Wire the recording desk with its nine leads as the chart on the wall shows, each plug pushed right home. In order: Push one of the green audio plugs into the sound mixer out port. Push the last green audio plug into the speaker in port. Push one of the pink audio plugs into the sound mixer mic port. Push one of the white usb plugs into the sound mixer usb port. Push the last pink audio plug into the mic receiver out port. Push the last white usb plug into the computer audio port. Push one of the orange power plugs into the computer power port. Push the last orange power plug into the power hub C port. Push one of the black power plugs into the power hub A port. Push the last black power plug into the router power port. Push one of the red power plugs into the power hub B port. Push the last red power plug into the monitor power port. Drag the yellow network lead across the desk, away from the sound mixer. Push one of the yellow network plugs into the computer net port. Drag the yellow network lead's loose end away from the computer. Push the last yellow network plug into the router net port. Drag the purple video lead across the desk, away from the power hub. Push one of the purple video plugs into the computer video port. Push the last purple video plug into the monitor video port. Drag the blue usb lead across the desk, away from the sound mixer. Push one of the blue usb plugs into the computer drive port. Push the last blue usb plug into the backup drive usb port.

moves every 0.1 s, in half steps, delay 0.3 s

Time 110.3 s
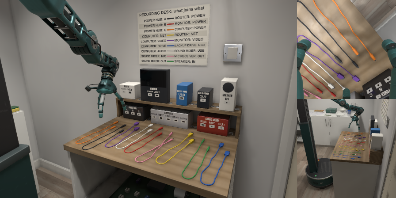C515 R445576488500600500523500597148t500416653i573542653m427542653e436493446

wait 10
B500500496
B500500487
B500500474
R503500499 B500500460
B500500448
B500500437
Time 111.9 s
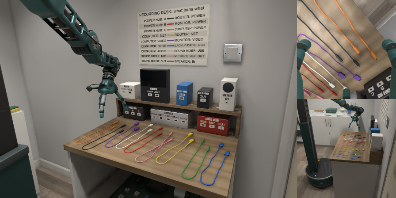C515 R449576487500600500527500596148t500416653i573542653m427542653e439493445

R503500499 B500500429
B500500424
B500500420
B500500419
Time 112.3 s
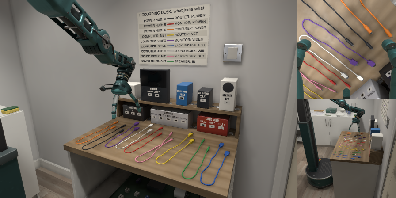C515 R471576480500600500542500591148t500416653i573542653m427542653e454493440

B500500420
B500500425
B500500431
B500500439
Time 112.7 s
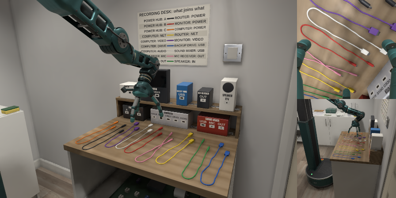C515 R498576464500600500562500579148t500416653i573542653m427542653e472493429

B500500449
B500500461
B500500474
R497500501 B500500488
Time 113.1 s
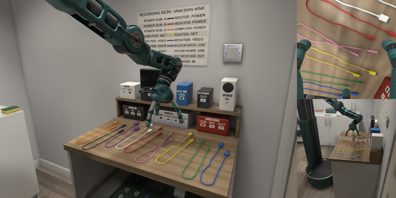C515 R516576448500600500575500566148t500416653i573542653m427542653e484493418

R496500502 B507500505
B518500523
R501500505 B528501536
B527501536
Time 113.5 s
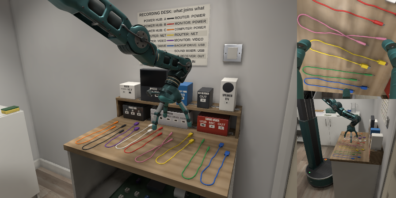C515 R520576443500600500578500563148t500416653i573542653m427542653e487494415

R505504508 B517500522
R500500500
hold
hold
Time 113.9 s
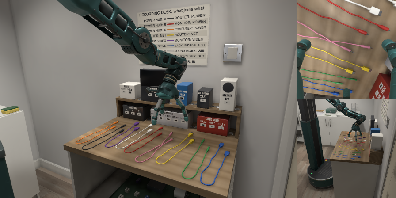C515 R520576459500600500572500569148t500416653i573542653m427542653e489493426

hold
hold
hold
hold
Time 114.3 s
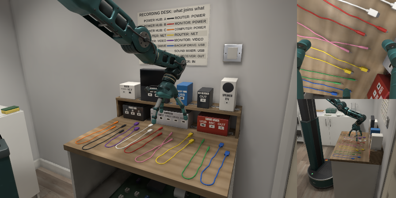C515 R518575458500600501572499569148t500416653i573542653m427542653e489493428

hold
hold
R507494509512488500500t500504500i496498500m504498500
R520494526521478501500t500510500i492495500m508495500
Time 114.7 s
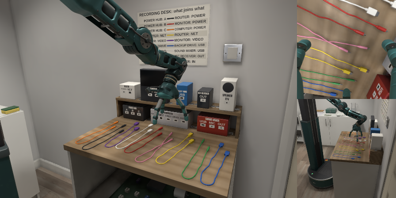C515 R520576459500600500572500569148t500416653i573542653m427542653e489493428

R525494531525472501500t500512500i490494500m510494500
R525490529526472499500t500510500i491495500m509495500
R522488525526470499500t500506500i491495500m509495500
R520484521524470498500t500505500i491495500m509495500
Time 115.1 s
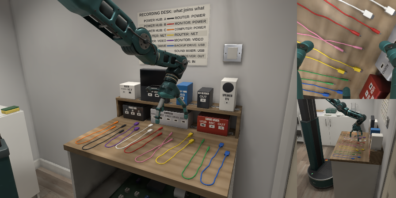C515 R522575463499599511563492577133t500425653i565537653m435537653e489494427

R518482520524468495500t500505500i491495500m509495500
R519484518522468494500t500506500i491495500m509495500
R519482516519468495500t500507500i490494500m510495500
R520480514519468495500t500508500i490494500m510494500
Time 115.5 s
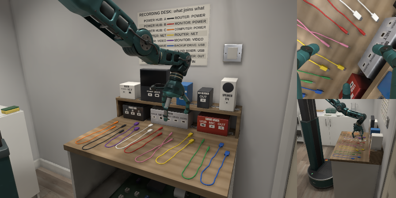C515 R526572468496596528545476586110t500434653i554531653m446531653e490496424

R517482510517468494500t500508499i490494499m510494499
R515480506517468494500t500508500i490494494m510494494
R514478504516468493500t500508500i490494489m510494489
R514478504515466490500t500509500i489494485m511494485
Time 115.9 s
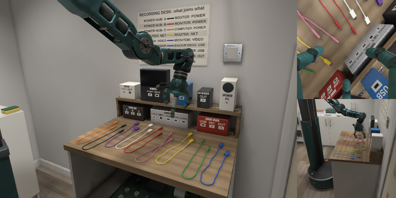C515 R530568471491591540523463590086t500443653i542524653m458524653e490498422

R513480501513466489500t500512494i490494489m510494489
R513480498512466491500t500512490i490494494m510494494
R513480494511466490500t500511487i491495499m509495499
R514478492511466490500t500512490i491495500m510495500
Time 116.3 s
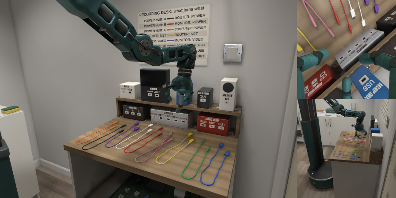C515 R533563472486587546499453588056t500455651i527516638m472516638e490500419

R512480491509466489500t500510494i496498500m504498500
R512480488507466488500t500507498i496498500m504498500
R511482486505466487500t500505499
R513480482505466487500t500504500
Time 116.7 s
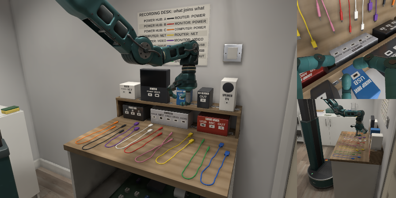C515 R535559471481585549477448582032t500469638i518511637m482510637e490501417

R514480480503466488500t500507500
R515482479501466487500t500506500
R514482476499466486500t500501499i499499499m501499499
R514482473499468486500t500502498i496498497m504498497
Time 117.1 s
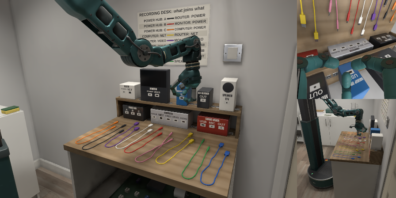C515 R538555467477586546451449570023t500478637i516509637m484509637e490504414

R515482471498468485500t500502500i499500500m501500500
R516482473498466485500m499501501
R516482470496466484500
R518484466494468483500
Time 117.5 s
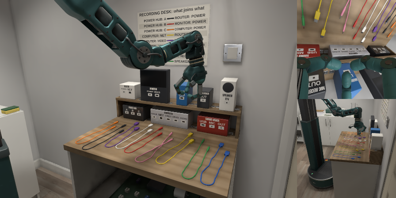C515 R541551462475588540431455557017t500482636i514508635m486508635e489505412

R519484465491470483500i501501500
R519482465491470483500
R520480463490470482500
R521480461490470482500
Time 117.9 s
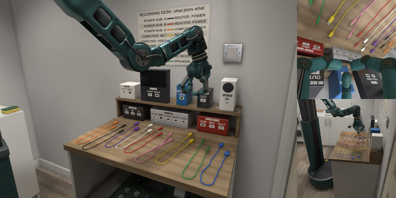C515 R544548455478593530415467540018t500482637i515509636m485509636e489507410

R522480459488470481500
R523480458485470482500
R521478457485472482500
R524476456485472482500
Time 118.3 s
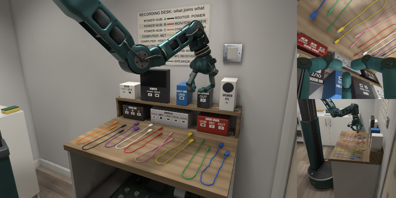C515 R548544448484596521406479525019t500482637i516509636m485509636e488508408

R522476455483474481500
R523474458482476483500
R514484473488484488500
R506494490
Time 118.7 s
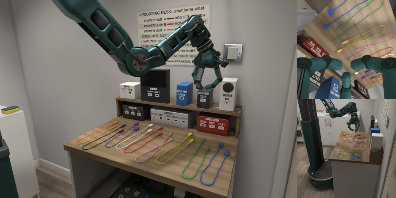C515 R554539437495600506400495504019t500482637i516509636m485509636e488510405

hold
hold
hold
R500504500
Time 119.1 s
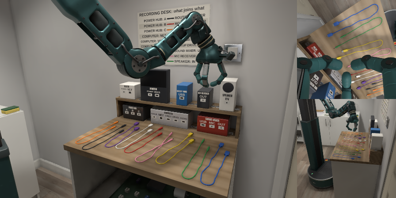C515 R556537433500600501400500497019t500482637i516509636m485509636e487511404

R500514500e500514500
R498526499e500528500
R498538499e502540501
R500544500e500544500
R500554500e498546499
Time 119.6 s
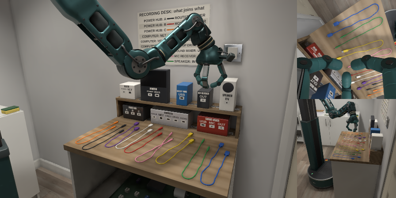C515 R556539433500600501400500497019t500482637i516509636m485509636e487512404

R500552500e497544501
R500548500e497544501
R500542500e500542500
R500540500e502542501
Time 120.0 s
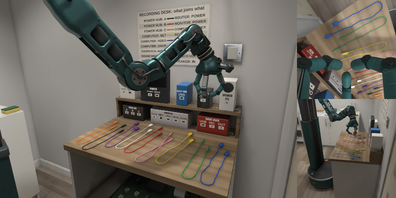C515 R556549433500600500400500497019t500482637i516509636m485509636e487520404

R500542500e502542501
R500544500e500544500
R500542500e499542502
R500540500e501542503
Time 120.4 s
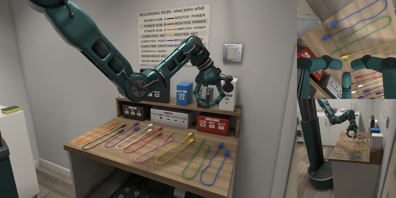C515 R556559433500600501400500497019t500482637i516509636m485509636e487531404

R500542500e501542503
R500544500e499544502
R500542500e499544502
R500542500e502544501
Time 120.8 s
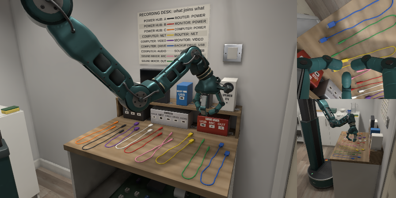C515 R556567433500600500400500497019t500482637i516509636m485509636e487538404

R500544500e499544502
R500544500e499544502
R500544500e499544502
R500544500e499544502
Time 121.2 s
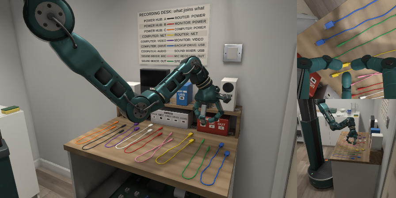C515 R556577433500600501400500497019t500482637i516509636m485509636e487549404

R500542500e499542502
R500542500e499542502
R500538500e502542501
R500528500e505538503
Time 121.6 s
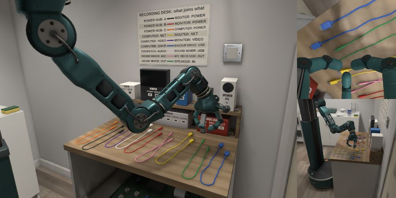C515 R556585433500600501400500497019t500482637i516509636m485509636e487556404

R500516500e503524502
hold
hold
hold
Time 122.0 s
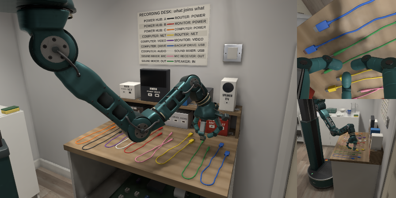C515 R556592433500600501400500497019t500482637i516509636m485509636e487566404

hold
hold
R510526499498502499500
R518550497
R518560497499502502500
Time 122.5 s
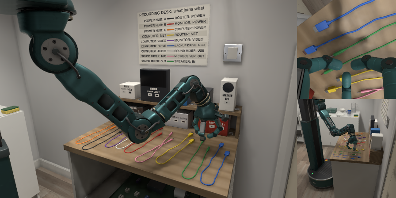C515 R556592433500600501400500497019t500482637i516509636m485509636e487566404

R511550497
R505538499
R501528498
R500518500
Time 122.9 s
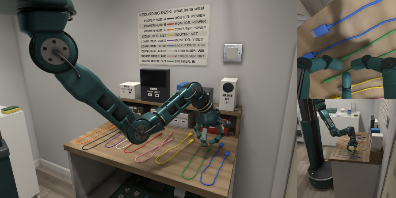C515 R559601433499600500400499498019t500482637i516509636m485509636e487566403

R500512500
hold
R500504500
Ri500500501
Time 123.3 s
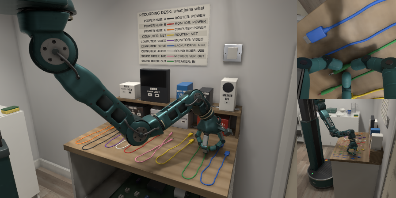C515 R559606433499600500400499499019t500482637i516509636m485509636e486567403

hold
Ri500500502
R499504502
hold
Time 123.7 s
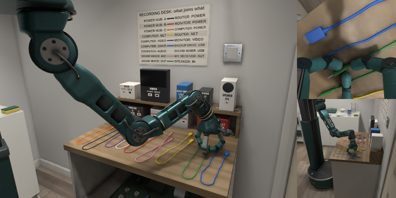C515 R559607433500600500400500499019t500482637i515509635m485509636e486567402

R502506501
R502506501500500500500
Ri501501502
hold
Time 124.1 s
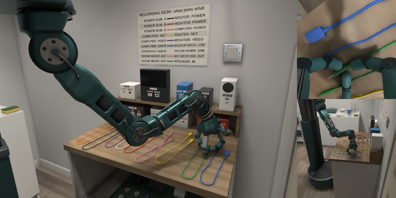C515 R559607433500600500400500499018t500482637i515509636m485509636e486567402

Rt500503500i498499501m502499500
Rt500505500i496498501m504498500
Rt500505500i500500501m504497500
Rt500505500m504497500
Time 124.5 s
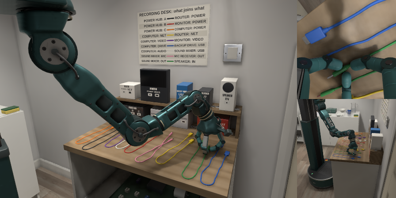C515 R559607433500600499400500499019t500482637i515509636m485509636e486567403

Rt500505500m504497500
R499506502t500500499i500500501m501500500
Rt500502498i496498499m504498497
Rt500504496i494496497m506496495
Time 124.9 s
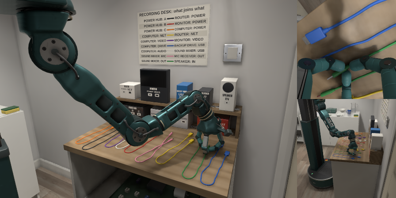C515 R559607433500600500400500499010t500488637i514508636m489506637e486567403

R499506502503500499500t500505497i493496497m507496495
R499506502514500492500t500506497
R500506500528500484500t500506496i493496496m508495494
R498506499535500481500t500506496m509495494
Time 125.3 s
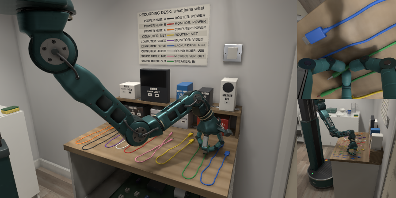C515 R559607433500600500400500499009t500488636i512507635m490506636e486567402

R500508500535500481500t500507495i493496496m509495493
R501508503523500488500
R501506503
R502498504
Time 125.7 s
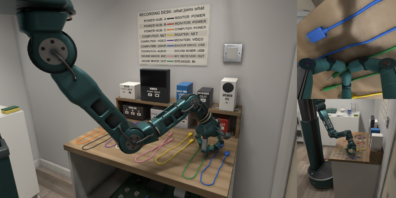C515 R559606433511598517401511500007t500489636i511506634m490506637e478574395

R502484504
R501466503
R499454502
R499466502
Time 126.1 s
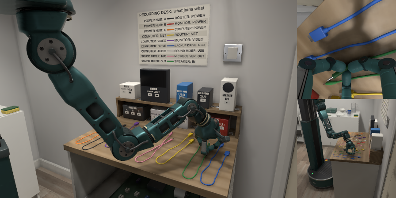C515 R559605433514596524401515501007t500489636i511506634m490506636e477575394

R500486500
hold
hold
hold
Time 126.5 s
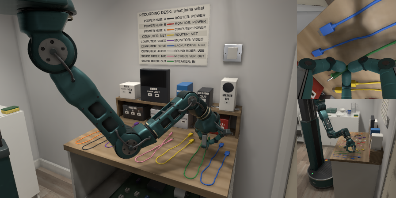C515 R560598433514596525401515501007t500489636i511506634m490506636e479574395

R505460503495500504500
R514426508488500509500
R536426529482502510500
R555460549479502511500
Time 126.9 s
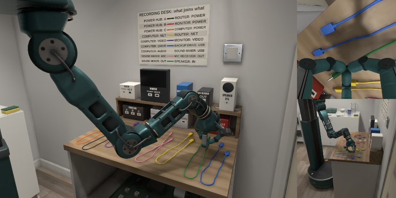C515 R559598433514596524401514501007t500489636i511506634m490506636e481573396

R564492564482502510500
R562516567485500510500
R549546562487500506500
R534566548489502503500
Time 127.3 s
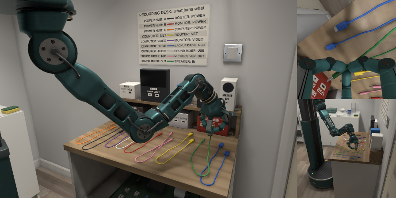C515 R566586438508599514400508500007t500489636i511506634m490506636e492562404

R517554531495502501500
R506524513
hold
hold
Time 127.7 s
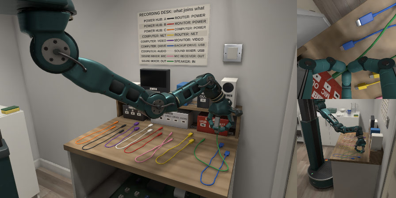C515 R576596450501600503400501501006t500489636i510506634m490506636e502544415

hold
hold
R500500500
R500498500e500512500
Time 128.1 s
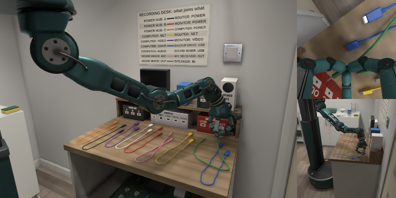C515 R577597451502600503400502501007t500489636i511506634m490506636e502544415

Re502520501
Re503526502
Re503526502
Re503530502
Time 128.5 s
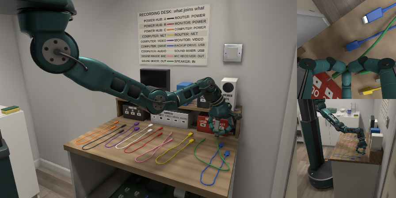C515 R577597451502600503400502501007t500489636i511506634m490506636e502546415

Re505532503
Re505530503
Re507528504
Re507524504
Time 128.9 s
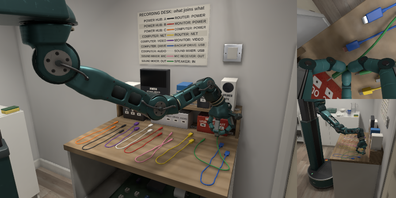C515 R577597451502600503400502501007t500489636i511506634m490506636e502551416

R500500500e505520503
Re503516502
R500502500
hold
